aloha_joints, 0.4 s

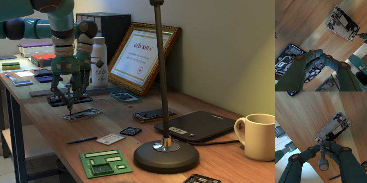R joints 124 52 -100 103 99 -69 99, 494 -84 66, 1 0 -100, 91 -42 1, 4, tips 0 -11 145, 12 10 146, -12 11 146. L joints 102 33 -65 59 -84 96 -90, 564 47 53, -28 -13 -95, -70 -65 30, 0, tips 0 5 145, 12 -3 147, -12 -5 146. Torso joints 383. Base. Camera 172 -1256 391, 43 87 -25, 90 -45 -2
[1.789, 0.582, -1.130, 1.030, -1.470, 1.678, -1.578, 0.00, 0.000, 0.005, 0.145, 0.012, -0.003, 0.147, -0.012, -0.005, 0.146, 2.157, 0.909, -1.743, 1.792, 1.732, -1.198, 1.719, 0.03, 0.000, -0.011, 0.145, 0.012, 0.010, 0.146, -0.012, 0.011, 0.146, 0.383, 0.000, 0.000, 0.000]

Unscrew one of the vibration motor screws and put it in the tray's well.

[1.790, 0.582, -1.129, 1.030, -1.470, 1.679, -1.578, 0.00, 0.000, 0.003, 0.144, 0.012, -0.001, 0.146, -0.012, -0.004, 0.145, 2.133, 0.918, -1.716, 1.800, 1.713, -1.220, 0.843, 0.00, 0.000, 0.010, 0.134, 0.012, -0.006, 0.138, -0.012, -0.005, 0.139, 0.382, 0.000, 0.000, 0.000]
